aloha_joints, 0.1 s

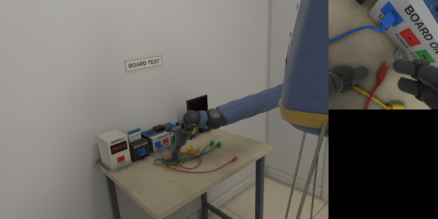R joints 20 40 -58 106 17 -77 107, 745 -259 35, 60 -27 -75, 27 -82 51, 37, tips 0 -32 160, 15 22 160, -15 33 161. Torso joints 914. Base. Camera 53 648 585, 60 -74 -29, -79 -60 -10
[0.353, 0.692, -1.005, 1.854, 0.303, -1.347, 1.860, 0.24, 0.000, -0.032, 0.160, 0.015, 0.022, 0.160, -0.015, 0.033, 0.161, 0.914, 0.000, 0.000, 0.000]

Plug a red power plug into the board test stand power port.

[0.266, 0.683, -0.830, 1.909, 0.095, -1.311, 1.753, 0.21, 0.000, -0.030, 0.158, 0.015, 0.022, 0.160, -0.015, 0.027, 0.160, 0.915, 0.000, 0.000, 0.000]
